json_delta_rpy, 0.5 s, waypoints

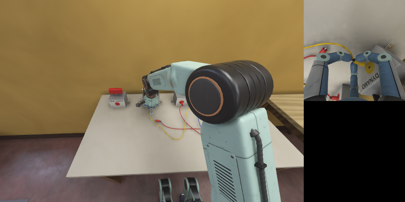R 508 194 37, 11 1 -99, 99 2 11, 13, tips 0 -15 132, 12 6 133, -13 6 133. Base. Head -2 46. Camera 67 207 582, 69 -3 -72, -4 -100 0

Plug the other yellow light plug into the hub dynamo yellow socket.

{"arm": {"position": {"x": 10.9, "y": -1.7, "z": -0.3}, "rotation": {"roll": -0.1, "pitch": -1.1, "yaw": 0.0}, "grip": 0.00, "thumb": {"thumb_x": 0.0, "thumb_y": 1.6, "thumb_z": -1.0}, "index": {"index_x": -3.9, "index_y": -1.9, "index_z": -2.5}, "middle": {"middle_x": 3.7, "middle_y": -1.0, "middle_z": -2.4}}, "base": {"forward": -0.1, "left": 0.0, "turn_left": 0.0}, "head": {"pan": 0.0, "tilt": -0.1}}
